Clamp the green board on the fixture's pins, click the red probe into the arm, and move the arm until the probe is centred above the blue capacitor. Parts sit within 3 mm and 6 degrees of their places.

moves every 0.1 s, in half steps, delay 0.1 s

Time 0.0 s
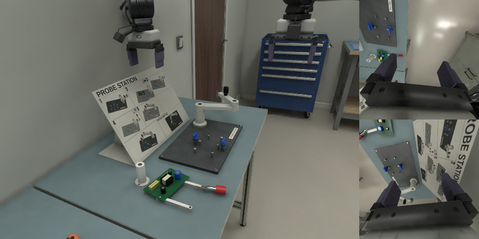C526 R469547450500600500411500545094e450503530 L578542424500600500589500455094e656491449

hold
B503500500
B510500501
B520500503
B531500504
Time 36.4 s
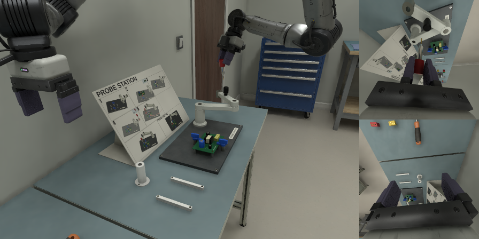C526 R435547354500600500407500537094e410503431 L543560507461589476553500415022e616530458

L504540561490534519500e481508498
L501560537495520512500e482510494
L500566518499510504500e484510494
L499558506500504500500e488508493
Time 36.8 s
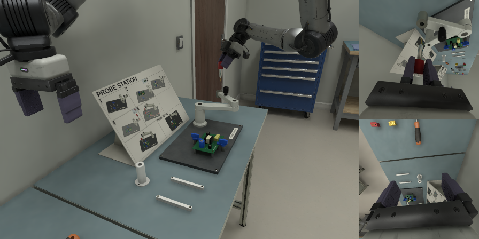C526 R435547354500600500407500537094e410503431 L544569519446582480534500406022e612532459

L500542500e490504494
L502522500
hold
L500502500
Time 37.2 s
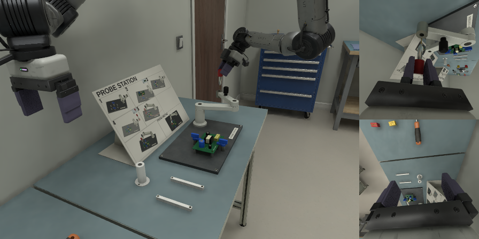C526 R435547354500600500407500537094e410503431 L544576519446582481533500406022e610533458

hold
hold
hold
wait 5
L500518500500500502500
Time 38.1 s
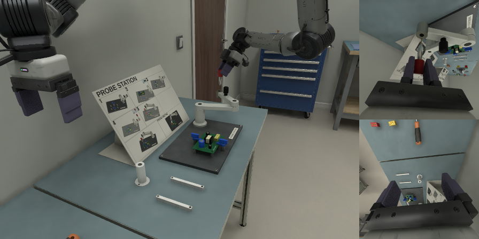C526 R435547354500600500407500537094e410503431 L544576519446582481533500406022e610533458

L498536500
L498542499
L498538500
L500534500
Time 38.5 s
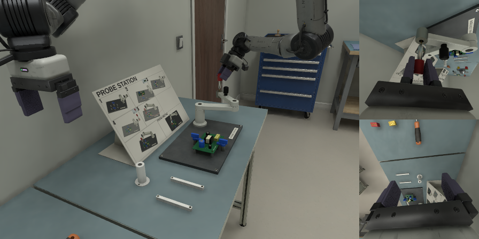C526 R435547354500600500407500537094e410503431 L544582519445582481533500406022e609533458

L500530500
L500532500e487506497
L500532500
L498538499
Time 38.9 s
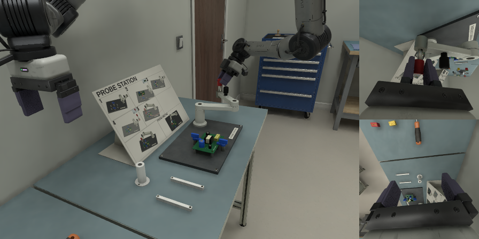C526 R435547353500600500407500537094e410503431 L544588520445581480533500406022e607534458

L498536499
L500532500
L500528500
L500520500
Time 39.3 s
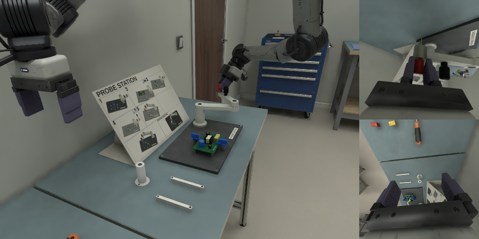C526 R435547354500600500407500537094e410503431 L544594520445581481533500406022e605534459

hold
hold
L500508500
L500500500
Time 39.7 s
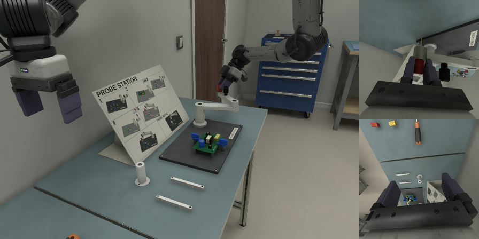C526 R435547353500600500407500537094e410503431 L544595520445581480533500406022e605534459

L498498499
hold
hold
L500498500
hold
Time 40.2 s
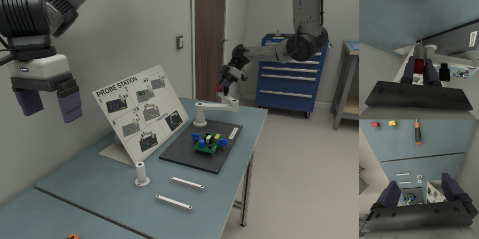C526 R435547354500600500407500537094e410503431 L544594519446582481533500406022e605534458

hold
L500498500500500500518
hold
hold
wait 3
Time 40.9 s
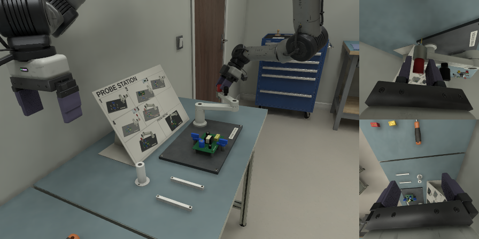C526 R435547354500600500407500537094e410503431 L544594519446582481533500406038e605534458

hold
hold
L502488500
L504468501e509500494
L507452496502500493500e516498488
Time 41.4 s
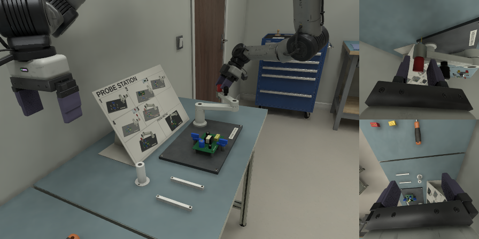C526 R435547354500600500407500537094e410503431 L544592519446582481533500406040e606534458

L508446484507500480500
L508454473509500471500
L507470468510500467500
L504484466512500464500
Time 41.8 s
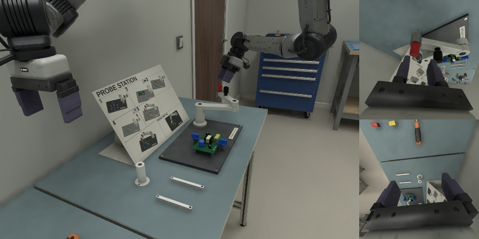C526 R435547354500600500407500537094e410503431 L546582516459590486533500406040e610533455

L504492466511500462500
L504500466512500464500e492506485
L504508466512500464500
L503526468511500469500
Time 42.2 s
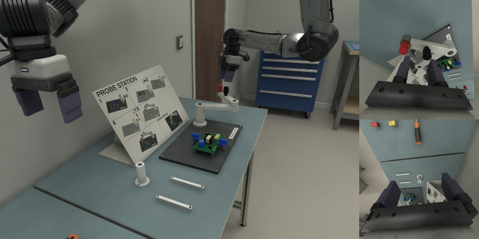C526 R435547354500600500407500537094e410503431 L547581509484599495533500405040e611533453

L503546479508500475500
L503556487505500485500
L501550494
L500532500500498500460
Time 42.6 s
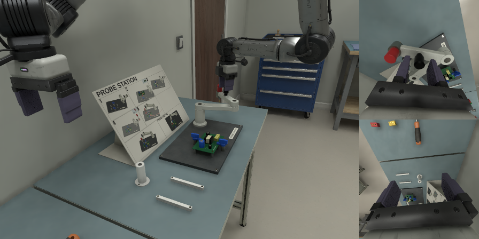C526 R435547354500600500407500537094e410503431 L547590504500600500532500405040e608535451

L500514500
L500502500500500500500
hold
hold
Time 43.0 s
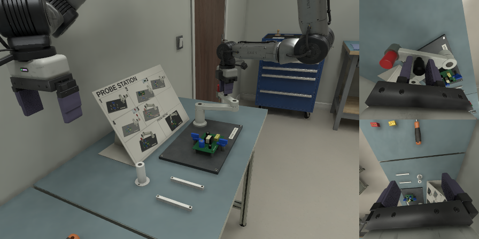C526 R435547354500600500407500537094e410503431 L547593504500600500533500406027e608535451

hold
hold
hold
L503500495500506500500e495502489
L505500488500516500500e496504476
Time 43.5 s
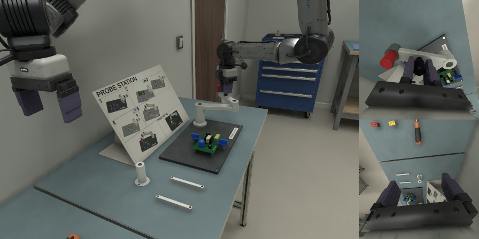C526 R435547354500600500407500537094e410503431 L547593504500600500533500405024e608535451

L509500477500528500500e500504465
L513500468500538500500e501504454
L513500460500546500500e499504443
L514500454500552500500e495502435
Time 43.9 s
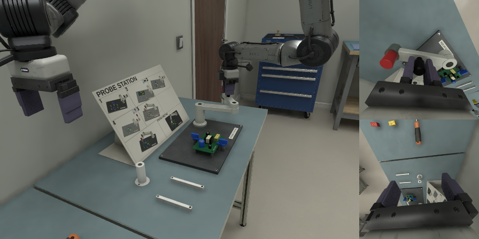C526 R435547354500600500407500537094e410503431 L550593499500600500511500401024e607536444

L511500450500554502500e491500430
L508500447500556502500
L503500446500556502500
L499500445500556500500
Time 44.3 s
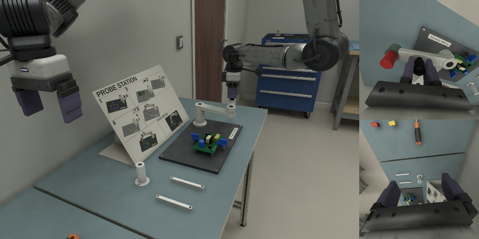C526 R435547354500600500407500537094e410503431 L552593489500600500470500405024e605536429

L493500444500556500500
L488500443500554500500e468494427
L483500445500554502500e460492427
L478500444500554502500e456488430
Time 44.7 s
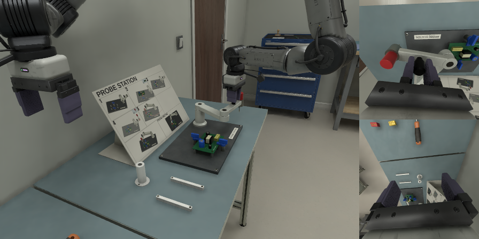C526 R435547354500600500407500537094e410503431 L550593477501600500434500425024e600535415

L474500444500556502500
L469500448500556500500e467486448
L463500449498554500500e471488458
L460500452498554500500
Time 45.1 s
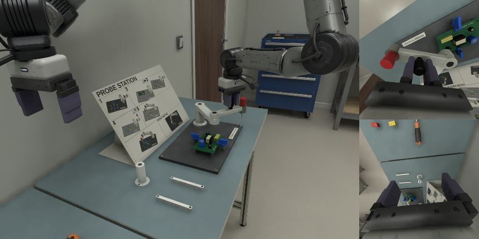C526 R435547353500600500407500537094e410503431 L545593466500600500409501459024e592532401

L454500453499554502500
L448500457500554502500e450484463
L446500462500554500500e454486472
L443500466498554500500e442484471
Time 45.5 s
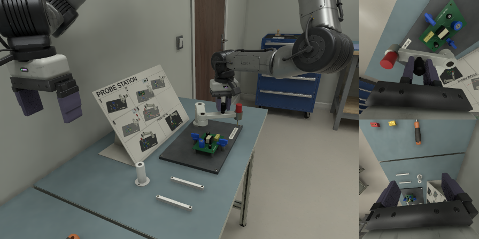C526 R435547354500600500407500537094e410503431 L535593456500600501400500499024e581529391

L437500470499554502500
L434500475499554502500
L436500481499554502500e430482484
L437500486499550502500e448490498
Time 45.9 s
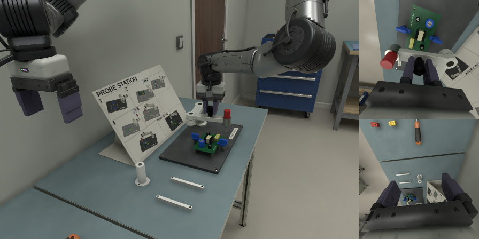C526 R435547354500600500407500537094e410503431 L522593451501600500408500540024e567525385

L442500491499542502500e455492501
L452500495499534502500
L462500497499526502500
L472500496500516502500
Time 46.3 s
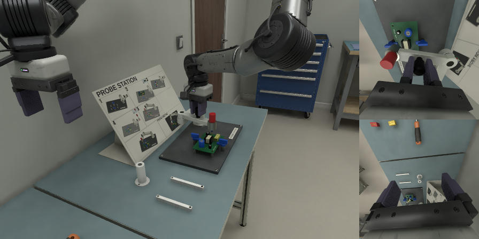C526 R435547354500600500407500537094e410503431 L511593449501600500425500566024e555522384

L483500496500508502500
hold
L495500497499498502500
hold
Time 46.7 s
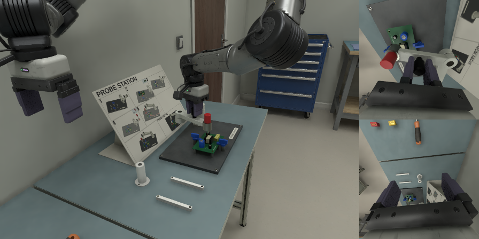C526 R435547354500600500407500537094e410503431 L509593449501600500430500572024e551521384

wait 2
L489500497499506502500
L480500494499514502500
L476500495499516502500
L481500496499514502500
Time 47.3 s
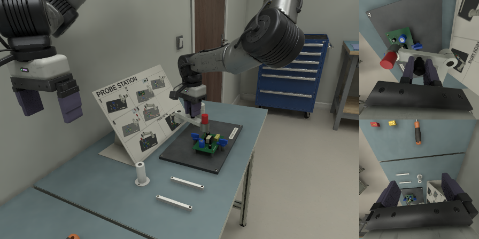C526 R435547354500600500407500537094e410503431 L507593449501600500437500577024e548520384

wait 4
L500500498
hold
hold
L500500498500498502518
hold
hold
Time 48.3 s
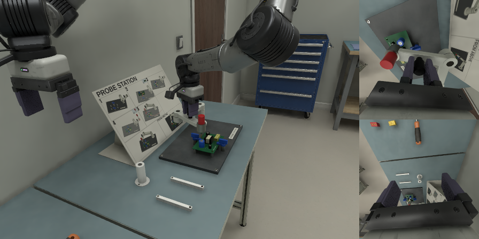C526 R435547354500600500407500537094e410503431 L505593449501600500441500581024e546519384

hold
hold
hold
L500500502500498500500
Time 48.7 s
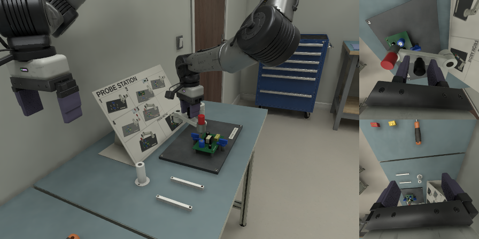C526 R435547354500600500407500537094e410503431 L505593449500600500441500580042e546519384

hold
L500490502500500500518
L500472502
L499450494
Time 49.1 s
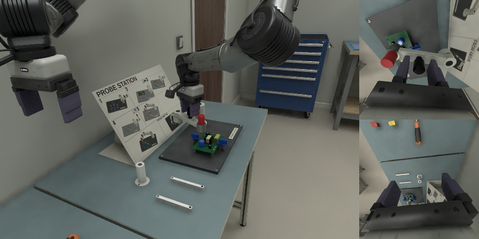C526 R435547354500600500407500537094e410503431 L505592449500600500440500580042e546519384

L493430481
L486426460
L478438435
L475452422
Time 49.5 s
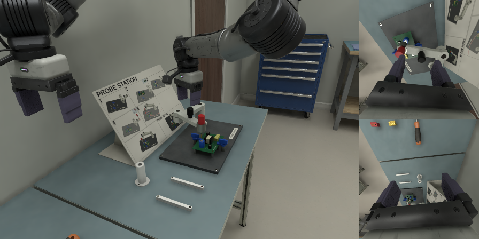C526 R435547354500600500407500537094e410503431 L503578443500600500440500580060e545513377

L475458422
L479466437
L485476456
L492486475
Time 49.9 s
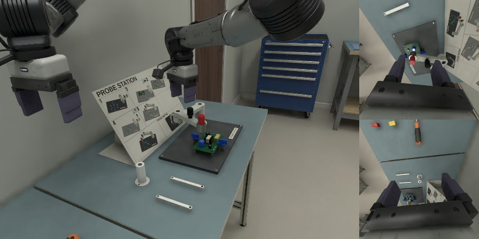C526 R435547353500600500407500537094e410503431 L498569428500600500440500580060e547502367

hold
hold
hold
hold
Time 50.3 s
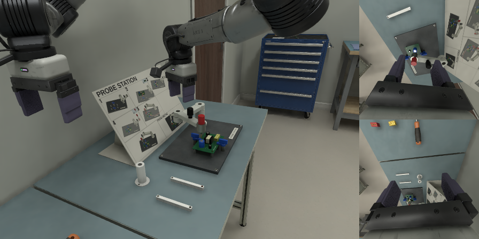C526 R435547354500600500407500537094e410503431 L498568426500600500440500580060e547500365

hold
hold
hold
hold
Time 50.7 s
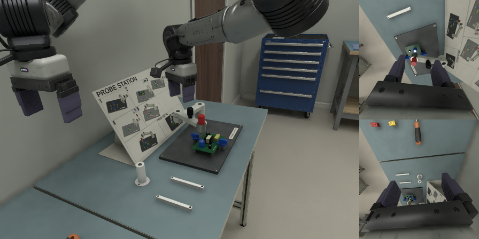C526 R435547354500600500407500537094e410503431 L498568426500600500440500580060e547500365

hold
hold
hold
hold
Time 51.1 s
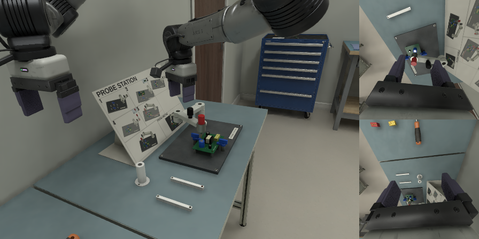C526 R435547354500600500407500537094e410503431 L498568426500600500440500580060e547500365

done
